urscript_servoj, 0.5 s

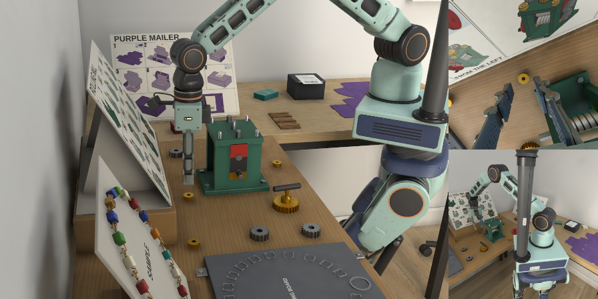R joints -52 52 -3 75 2 53 20, 419 463 78, 0 0 -100, 48 -88 0, 41. Torso joints 388. Base. Camera -116 1446 633, 37 -83 -41, -91 -42 3
servoj([-0.8997, 0.8989, -0.0449, 1.3153, 0.0428, 0.9255, 0.3471])
rq_move(179)
set_torso([0.388])
set_base([0.000, 0.000, 0.0000])

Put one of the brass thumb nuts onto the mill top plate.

servoj([-0.8989, 0.9237, -0.0433, 1.3134, 0.0427, 0.9032, 0.3474])
set_base([0.000, 0.000, 0.0001])
